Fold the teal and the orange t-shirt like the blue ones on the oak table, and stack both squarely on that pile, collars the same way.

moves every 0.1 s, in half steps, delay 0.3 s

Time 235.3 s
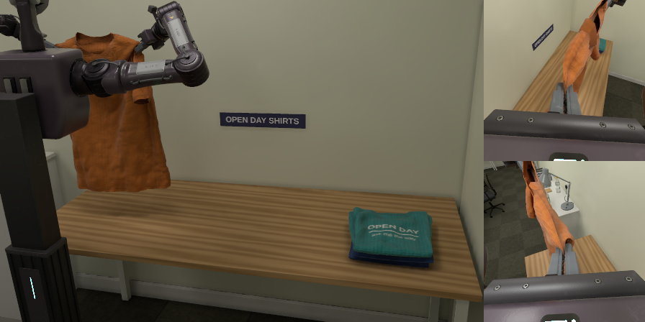C519 R398550732428550548555500584003e460554631 L315549755586550504505500400003e209553701

R501500496
hold
hold
hold
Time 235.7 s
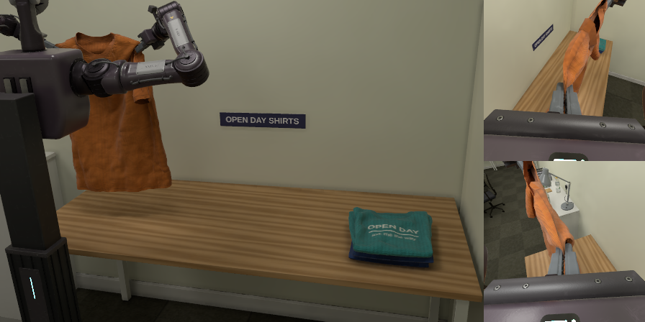C519 R398550732428550548555500584003e460554631 L316549755586550504504500400003e209553702

hold
hold
hold
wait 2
B500498500
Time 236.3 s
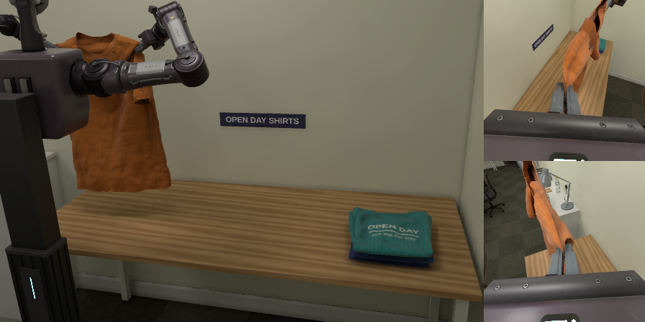C519 R399550732428550548555500584003e460554631 L316549755586550504505500400003e209553702

B502491500
B505480500
B508468500
B510458500
B512452499
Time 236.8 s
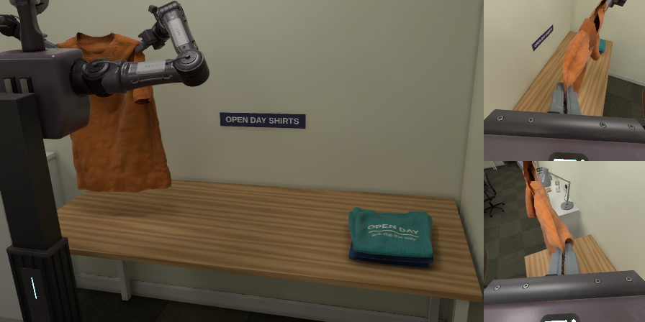C519 R399549732428550548555499584003e462554631 L316549755587550504505500400003e210553701

B513448499
B513448500
B512451500
B510457500
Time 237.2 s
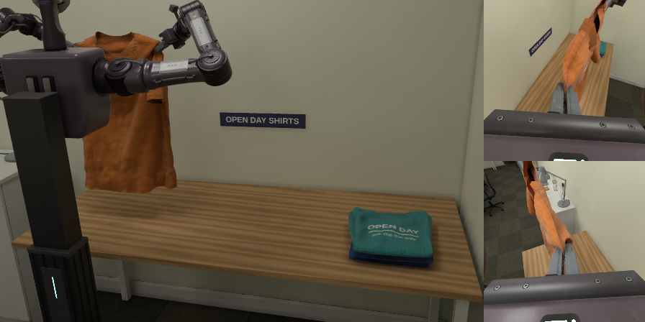C519 R422550731428549548555500583003e479554630 L339549754586551504504500400003e228552702

B508465500
B506476500
B503488500
hold
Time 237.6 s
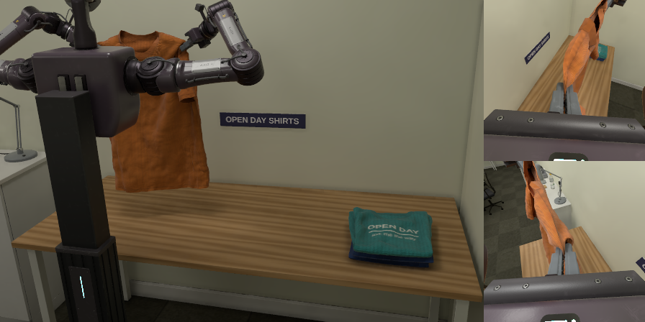C519 R444550730427549548555500583003e502554630 L361549754586551504504500400003e250553700

L486500498
hold
R501498498500502500500
R509500496
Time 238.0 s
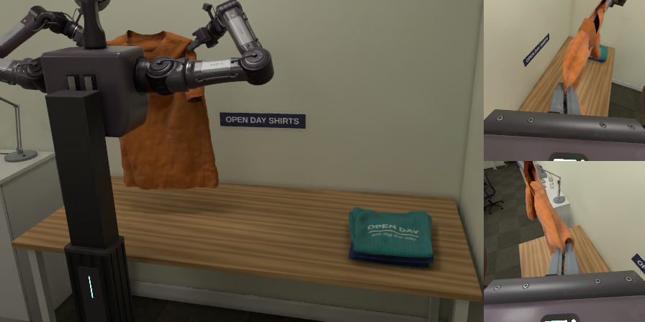C519 R448550730427550548555500584003e509554630 L365549753586551504504500400003e257553700

hold
hold
hold
hold
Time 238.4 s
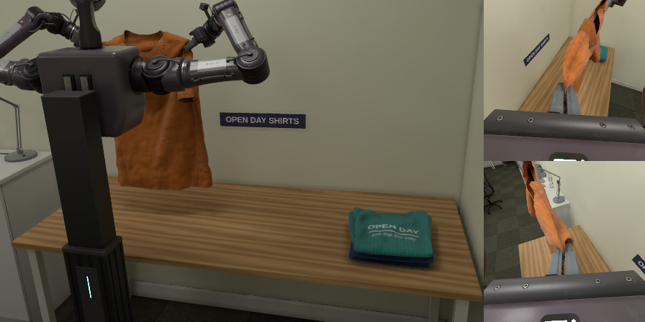C519 R447550730428550548556500583003e509554629 L364549753586550504504500400003e257553700

hold
hold
hold
hold
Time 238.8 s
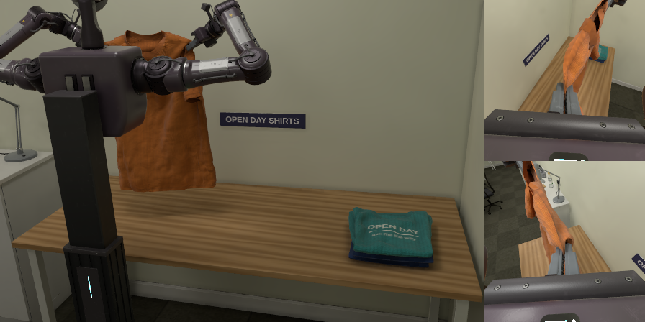C519 R447550730428550548556500583003e509554629 L365549753586550504504500400003e257553700

hold
hold
hold
hold
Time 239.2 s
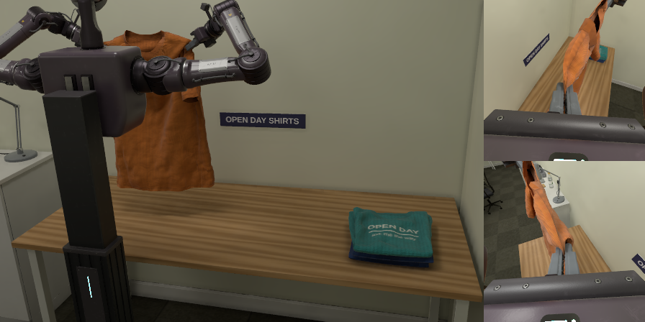C519 R447550730428550548556500583003e509554629 L364549753586550504504500400003e257553700

hold
hold
hold
hold
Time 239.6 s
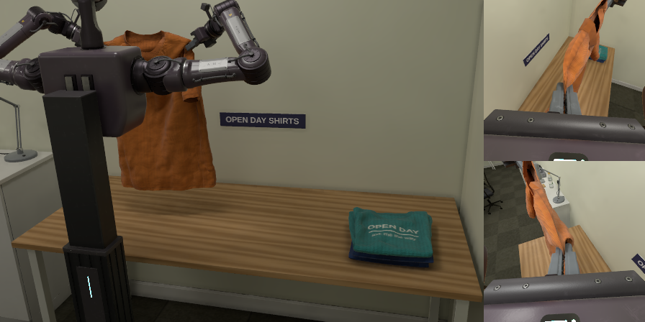C519 R447550730428550548556500583003e509554629 L364549753586550504504500400003e257553700

hold
hold
hold
hold
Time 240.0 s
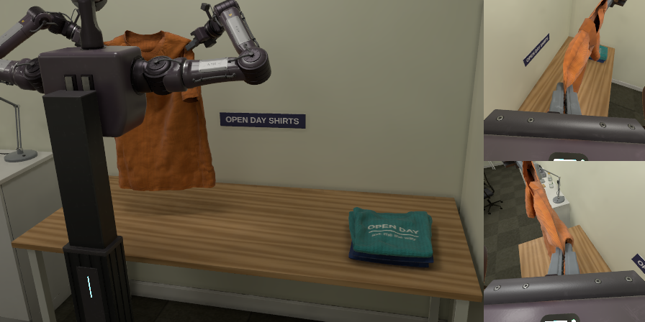C519 R447550730428550548556500583003e509554629 L364549753586550504504500400003e257553700

hold
hold
hold
hold
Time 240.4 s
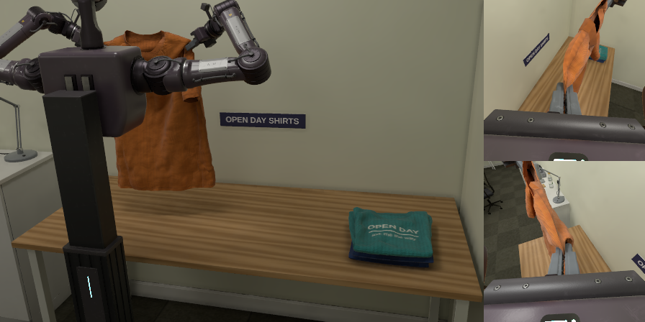C519 R447550730428550548556500583003e509554629 L364549753586550504504500400003e257553700

hold
hold
hold
hold
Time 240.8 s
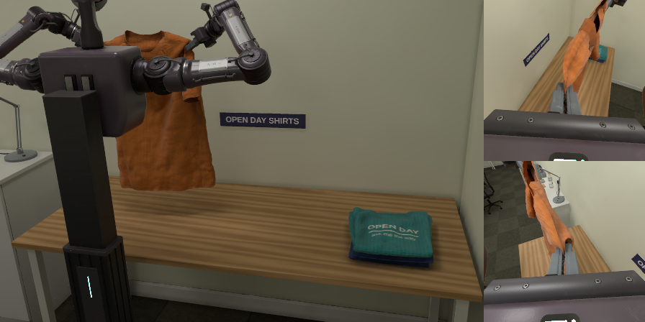C519 R447550730428550548556500583003e509554629 L364549753586550504504500400003e257553700

hold
hold
hold
hold
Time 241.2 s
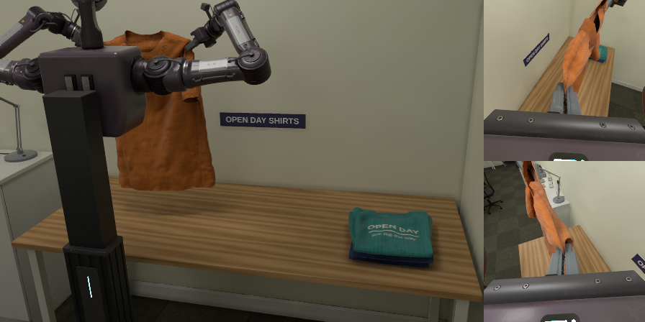C519 R447550730428550548556500583003e509554629 L364549753586550504504500400003e257553700

hold
hold
hold
R501500504502498499500 L501500504502502501500
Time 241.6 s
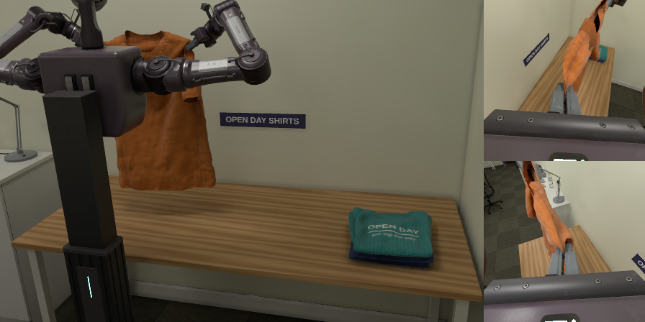C519 R447550730428550548556500583003e509554629 L364549753586550504504500400003e257553700

R503500511503496497500 L503500511506504502500
R507502520504494493500 L504502522507506504500
R509504527505492491500 L507504529509508505500
R512504532507490489500 L508504533511510505500
R512504534509488490500 L507502535511510505500
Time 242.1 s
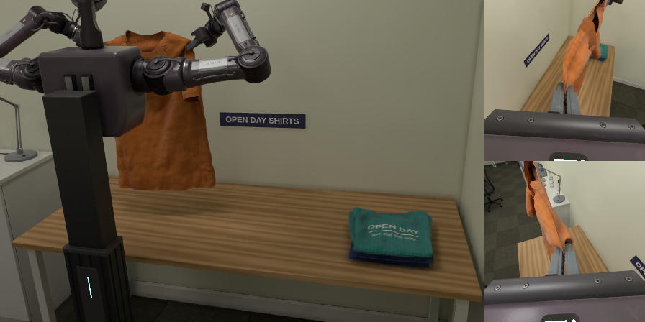C519 R448550732428551547554497584003e509553631 L365550755586551503502503400003e258552701

R512502534507488489500 L507502535511512505500
R512502534507490488500 L507504535513512506500
R512502534509490488500 L509504536513510506500
R512502534509488488500 L509504536513510506500
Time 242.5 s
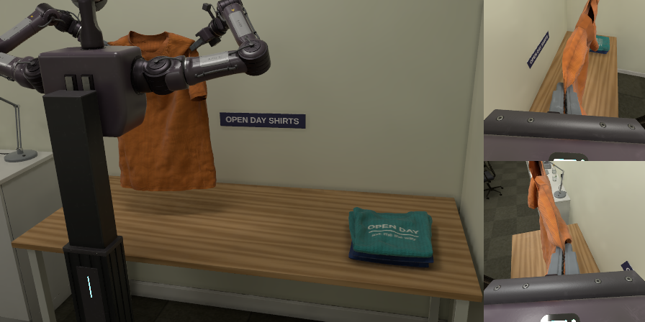C519 R450551741428554544546489588003e509549639 L367551764584554500494510401003e262547707

R512504534507488488500 L507504535513512506500
R512502534507488489500 L507504537513512506500
R512502534507488489500 L509504538513512506500
R511504536509490488500 L509504538513510506500
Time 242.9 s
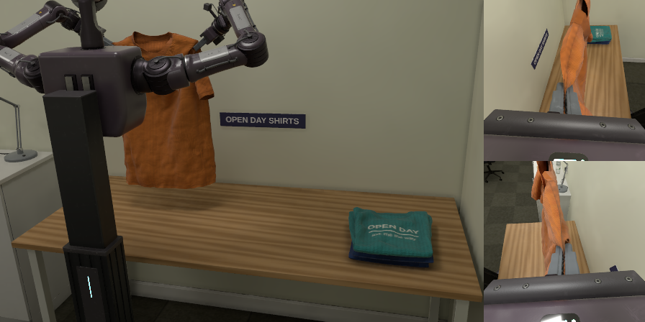C519 R453552749429558541536480591003e508544648 L369552772581558498484519403003e267541714

R512506539507494489500 L508504539511506505500e534470521
R514506541505500491500 L510506540509500505500
R514508541505502491500 L509508542509498506500
R513510543505502491500 L511510544509498506500
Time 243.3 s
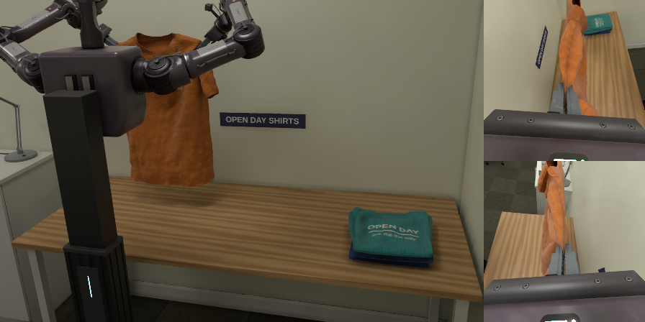C519 R456554759432562538526472592003e504537659 L371554783578562497475528407003e276534720

R513510545505502491500 L513510545507496504500
R513510545505504491500 L513510545507496504500
R513510543504504493500 L509510544509498506500
R513510543504502493500 L509510544509498506500
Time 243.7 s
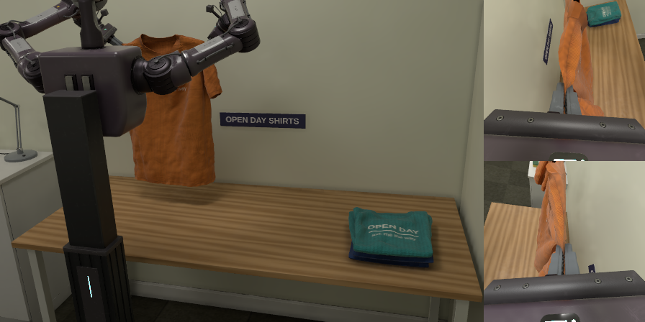C519 R460556770436566541525468591003e501533666 L374556793576565502475532409003e282530725

R513508543505502491500 L511508542507496504500
R513508543505504491500 L511508542507496504500
R513508543505504491500 L511508544509496506500
R513510543503504490500 L511510544509496506500
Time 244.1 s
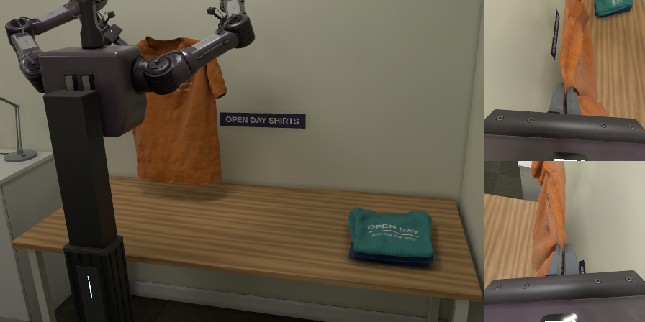C519 R462558779441568543525465590003e497531672 L376559803573568506475535410003e288528728

R512514540502504492500 L511514542507498504500
R512516540502502494500 L509518542505498505500
R512518540502502494500 L510516540505496505500
R512518540502504492500 L512518540505496505500
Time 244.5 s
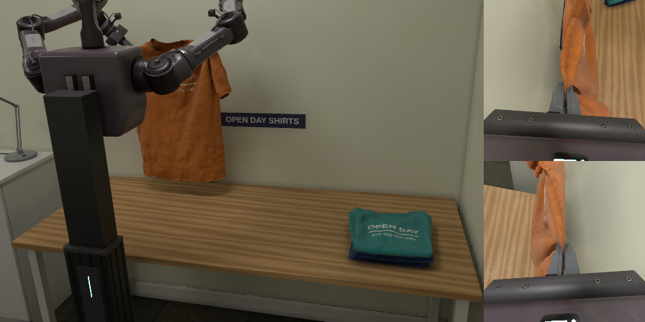C519 R466561790447571546525461589003e491529680 L379561813570571512476539411003e297526732

R512518539502504492500 L510518540505496503500
R513518537502502494500 L511518538505498503500
R508518531503502495500 L508520533505498503500
R506520524 L506522524503498503500
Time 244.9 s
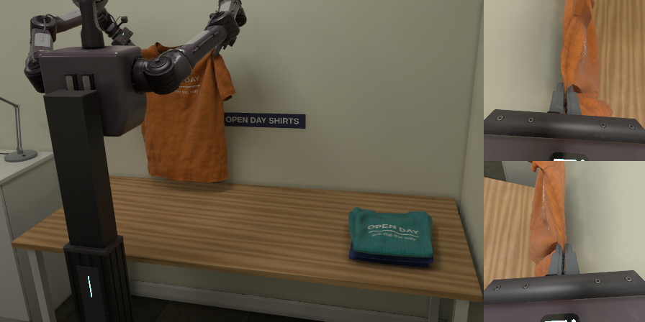C519 R469565800451573547524459588003e484528689 L382566824567573515476541412003e308526736

R505520514 L503518513
R501516504 L503514505
R501508496 L500506500
hold
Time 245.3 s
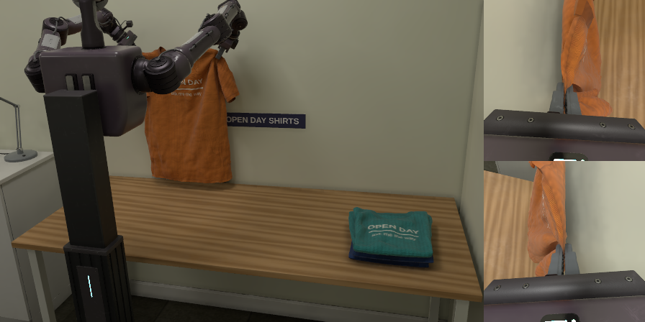C519 R471570808454574549524458587003e476530697 L384570832565574518476542413003e317529739

hold
L498500493
hold
R497500495
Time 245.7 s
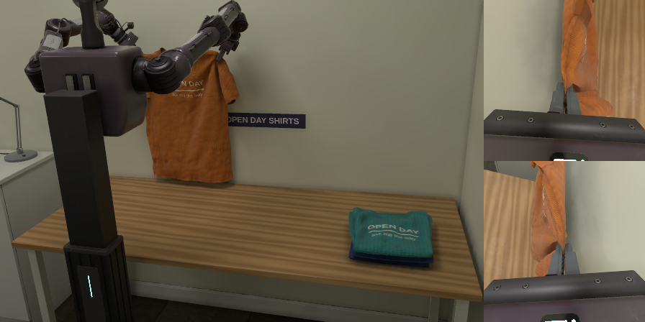C519 R471572808454574549524457587003e476532698 L384572833565574518476542413003e319530740

L498500493
hold
L498500493
hold
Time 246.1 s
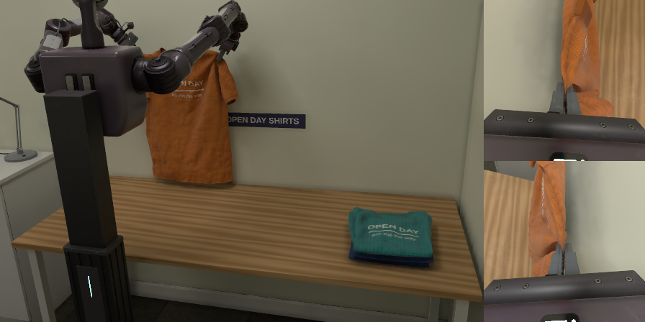C519 R471572809454574549524458587003e475532698 L384572833565574518476542413003e319530740

hold
hold
hold
hold
